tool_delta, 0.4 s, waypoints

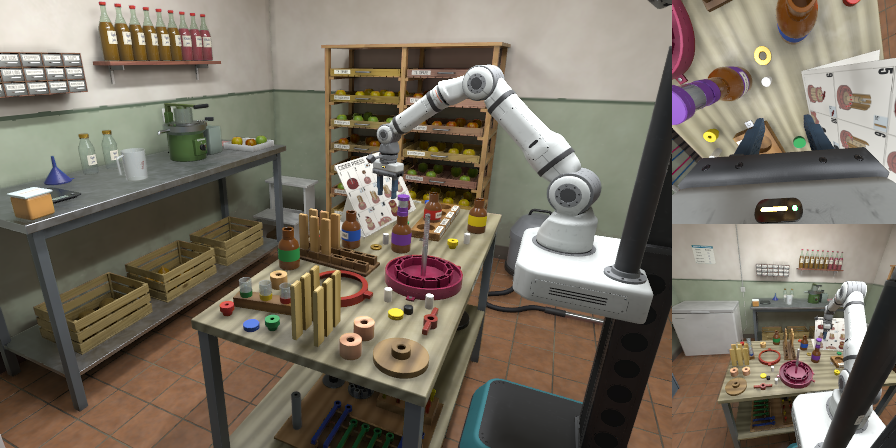R 190 469 1553, 0 100 0, -69 0 73, 56. Base. Camera 647, 0 35 93, 100 0 0

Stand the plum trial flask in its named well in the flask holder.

R656538504500500509500 B500500500
